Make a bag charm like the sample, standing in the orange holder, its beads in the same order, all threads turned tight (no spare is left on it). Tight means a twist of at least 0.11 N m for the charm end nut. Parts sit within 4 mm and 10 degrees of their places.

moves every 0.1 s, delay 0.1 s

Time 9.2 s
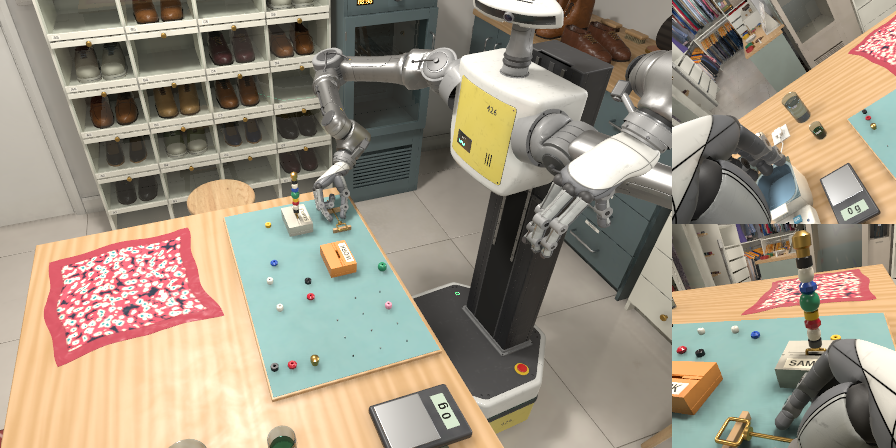C539 R496715532523571433406500467009t516532634i517568635m507547581r490543571e492664658 L580618398500600500591500541104t509510633i525388635m506387635r489387631e666629417

hold
hold
Rt500502500i500498500
Rt501505500i500496500
Rt501505500i500495500
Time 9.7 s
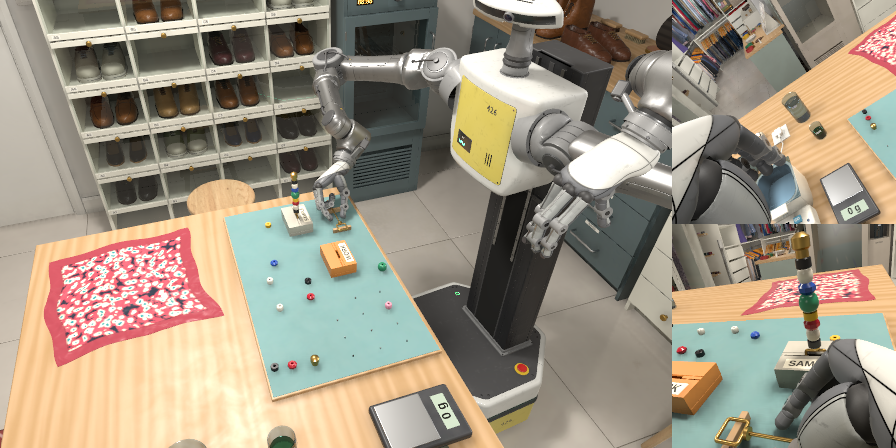C539 R496715532523571433406500467009t516533634i517568635m507547581r490543571e492664658 L580618398500600500591500541104t509510633i525388635m506387635r489387631e666629417

Rt501505500i501495500
Rt501504500i501495500
Rt501504500i501495500
Rt500504500i500495500
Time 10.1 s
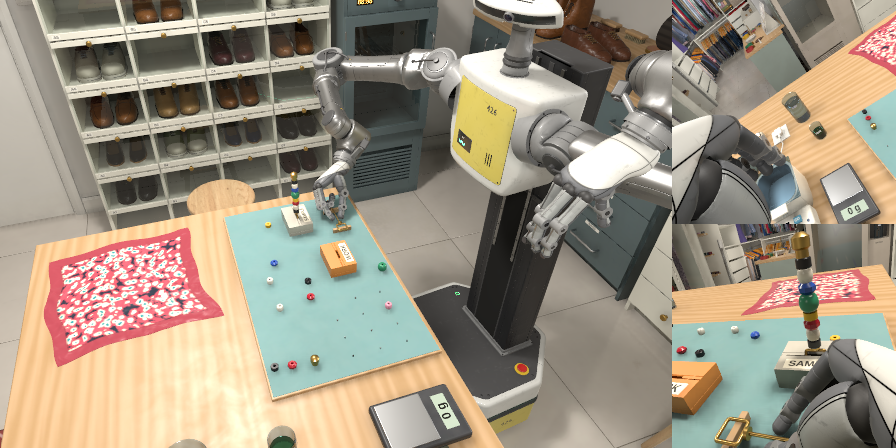C539 R496715532523571433406500467000t517539634i518562636m507547581r490543571e492664658 L580618398500600500591500541104t509510633i525388635m506387635r489387631e666629417

Rt500504500i500495500
R501498501t500501500i500498500
R501493501t500504498i501495497m500500498r500501499
R501486500501500501500t501508497i502491496m500500496r500500497
